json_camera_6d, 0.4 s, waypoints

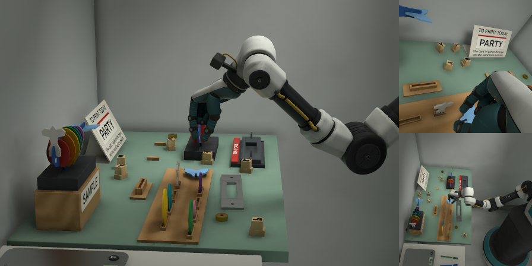R 1 4 1491, -20 97 11, -71 -22 67, 4, tips 15 33 125, 16 60 126, 6 44 74, -10 41 66, -21 39 59. Base. Camera 1326, 0 -96 -26
{"arm": {"position": [0.001, 0.004, 1.491], "rotation": [-0.679, -0.055, -0.732, -0.707, -0.219, 0.672], "gripper": 0.004, "thumb": [0.015, 0.033, 0.125], "index": [0.016, 0.060, 0.126], "middle": [0.006, 0.044, 0.074], "ring": [-0.010, 0.041, 0.066], "little": [-0.021, 0.039, 0.059]}, "base": [0.000, 0.000, 0.000]}

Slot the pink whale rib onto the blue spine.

{"arm": {"position": [-0.007, 0.062, 1.381], "rotation": [-0.295, 0.005, -0.956, -0.951, -0.104, 0.293], "gripper": 0.005, "thumb": [0.016, 0.032, 0.125], "index": [0.016, 0.061, 0.126], "middle": [0.006, 0.044, 0.074], "ring": [-0.010, 0.041, 0.065], "little": [-0.021, 0.039, 0.059]}, "base": [0.000, 0.000, 0.000]}
